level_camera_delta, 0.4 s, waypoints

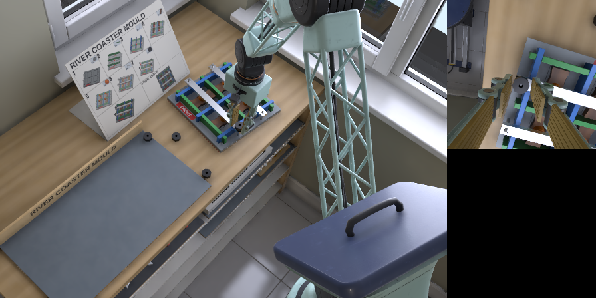R 182 1403 1047, 0 100 0, -77 0 64, 38. Camera 2289, 8 83 56, 100 -9 0

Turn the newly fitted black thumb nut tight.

R500500500500446500500
